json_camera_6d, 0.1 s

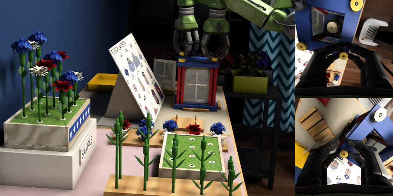R 158 -189 1985, 3 95 30, 57 23 -79, 16, tips 19 -17 146, 18 16 146, -18 18 147, -18 -19 147. L 252 -160 1865, -4 94 33, 99 1 10, 0, tips 18 10 144, 18 -5 142, -18 -18 146, -18 18 147. Base. Camera 537, 3 -96 -26
{"right": {"position": [0.158, -0.189, 1.985], "rotation": [0.820, -0.191, 0.539, 0.571, 0.232, -0.787], "gripper": 0.016, "thumb": [0.019, -0.017, 0.146], "index": [0.018, 0.016, 0.146], "middle": [-0.018, 0.018, 0.147], "ring": [-0.018, -0.019, 0.147]}, "left": {"position": [0.252, -0.160, 1.865], "rotation": [-0.093, -0.333, 0.938, 0.995, 0.009, 0.102], "gripper": 0.000, "thumb": [0.018, 0.010, 0.144], "index": [0.018, -0.005, 0.142], "middle": [-0.018, -0.018, 0.146], "ring": [-0.018, 0.018, 0.147]}, "base": [0.000, 0.000, 0.000]}

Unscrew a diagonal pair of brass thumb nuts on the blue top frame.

{"right": {"position": [0.156, -0.190, 1.988], "rotation": [0.696, -0.234, 0.678, 0.717, 0.203, -0.666], "gripper": 0.003, "thumb": [0.019, -0.011, 0.143], "index": [0.018, 0.005, 0.141], "middle": [-0.018, 0.005, 0.142], "ring": [-0.018, -0.005, 0.142]}, "left": {"position": [0.252, -0.160, 1.864], "rotation": [-0.093, -0.333, 0.938, 0.995, 0.009, 0.101], "gripper": 0.000, "thumb": [0.018, 0.009, 0.143], "index": [0.018, -0.005, 0.142], "middle": [-0.018, -0.005, 0.141], "ring": [-0.018, 0.003, 0.141]}, "base": [0.000, 0.000, 0.000]}
